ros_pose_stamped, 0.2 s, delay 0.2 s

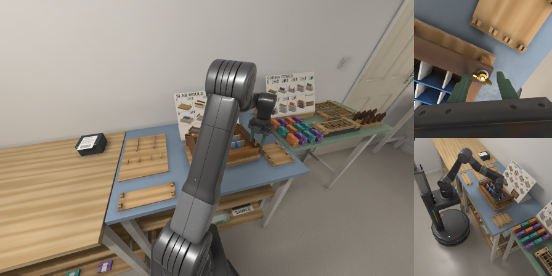R 442 -441 975, 0 0 -100, -85 -53 0, 50. Base. Camera -86 -25 1490, 76 -20 -62, -26 -97 0
pose: {position: {x: 0.4423, y: -0.4409, z: 0.9752}, orientation: {x: -0.876, y: 0.482, z: 0.000, w: 0.000}}
gripper: {position: 0.0497}
base: {forward: 0.0000, left: 0.0000, turn_left: 0.000}

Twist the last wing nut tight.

pose: {position: {x: 0.4424, y: -0.4409, z: 0.9755}, orientation: {x: -0.876, y: 0.483, z: 0.001, w: 0.000}}
gripper: {position: 0.0257}
base: {forward: 0.0000, left: 0.0001, turn_left: 0.000}
